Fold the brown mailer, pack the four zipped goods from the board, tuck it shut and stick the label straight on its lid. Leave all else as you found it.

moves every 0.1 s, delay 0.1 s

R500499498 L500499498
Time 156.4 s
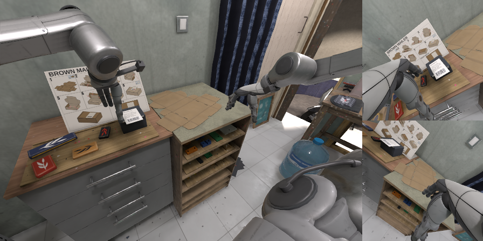C536 R562581375500600500445500583104t509490633i525612635m507613635r489613631e616493288 L445566358500600500555500417104t509510633i525388635m506387635r489387631e395515277 E466536

R500497499 L500497499
R500493499e500496503 L500493499e501496501
R500488498e500490503 L499488498e501490501
R500483498e500484503 L499484498e500485501
R500479498e500481503 L500479498e501481501
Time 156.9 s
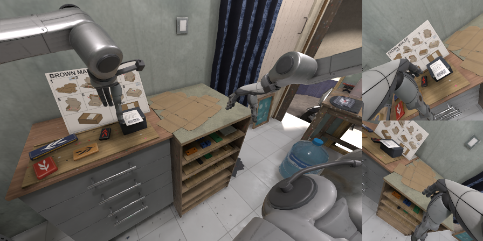C536 R562581375500600500445500583104t509490633i525612635m507613635r489613631e616494287 L445566358500600500555500417104t509510633i525388635m506387635r489387631e395516277 E466536

R500474499e500479502 L500475498e502478501
R500472499e500478501 L500472498e502477501
R499475498e500479502 L499475498e501479501
R499478498e500480503 L499478499e501480501
R500479498e500481503 L500479499e501481502
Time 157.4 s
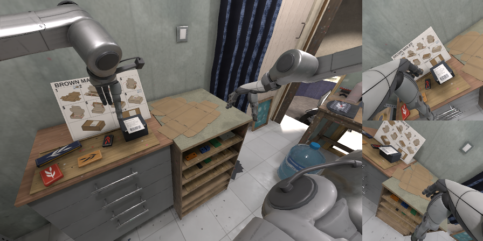C536 R562579375500600500445500583104t509490633i525612635m507613635r489613631e616494287 L445564358500600500555500417104t509510633i525388635m506387635r489387631e395516277 E466536

R500478499e500480503 L500478498e502480502
R500479498e500480503 L500479498e501481501
R500478498e500481503 L500479498e501481501
R500479498e500481503 L500479498e501481502
R500478498e500481503 L499478498e501480501
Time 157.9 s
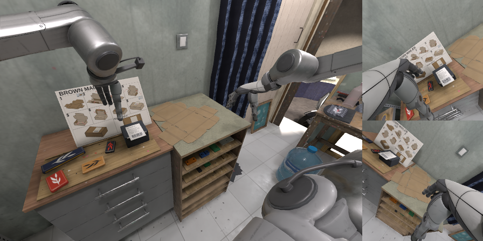C536 R562579375500600500445500583104t509490633i525612635m507613635r489613631e616494287 L445564358500600500555500417104t509510633i525388635m506387635r489387631e395516277 E466536

R500479498e500481504 L499479498e501481501
R500479499e500481504 L500479498e501481502
R499479499e500481504 L500479498e502481502
R499479498e500481503 L500479499e502481502
R500479498e500481503 L500480499e501482502
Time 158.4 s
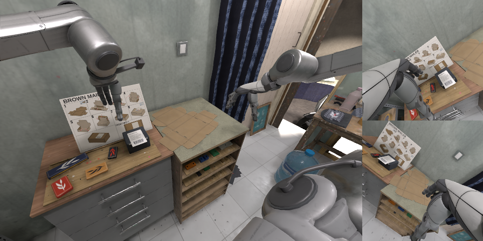C536 R562579375500600500445500583104t509490633i525612635m507613635r489613631e615494287 L445564358500600500555500417104t509510633i525388635m506387635r489387631e395515277 E466536

R500479498e500481503 L500480498e501481502
R500479498e500481503 L499479498e501481501
R500479498e500481503 L499479498e501481501
R500480498e501482504 L500480498e501482502
R500482498e501482505 L500483498e501483502
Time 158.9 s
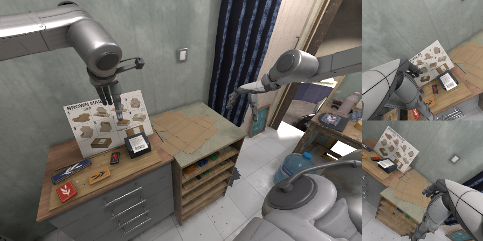C536 R562580375500600500445500583104t509490633i525612635m507613635r489613631e615494287 L445564358500600500555500417104t509510633i525388635m506387635r489387631e395516277 E466536

R500487498e501485506 L500487498e501486502
R500493499e500492505 L499492498
Re500499504
hold
R499497498
